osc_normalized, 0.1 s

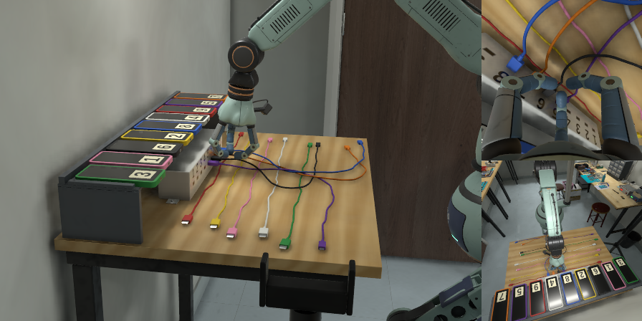R 558 -55 37, 15 -4 -99, -28 96 -8, 16, tips 0 -16 133, 14 8 133, -14 8 132. Base. Camera 321 1302 474, 15 -94 -31, -99 -16 1

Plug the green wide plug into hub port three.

[-0.024, 0.006, 0.043, 0.000, 0.000, 0.000, 0.78, 0.000, 0.000, 0.000, 0.000, 0.000, 0.000, 0.000, 0.000, 0.000, 0.000, 0.000, 0.000]
